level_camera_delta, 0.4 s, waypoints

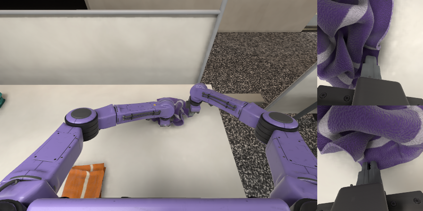R 201 727 460, 0 100 0, 0 0 100, 4. L 32 724 393, 0 99 16, 0 16 -99, 0. Base. Head 0 54. Camera 1523, 0 81 58, 100 0 0

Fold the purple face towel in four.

R501503505500500500501 L499504502500500500500 B500500500 E500500
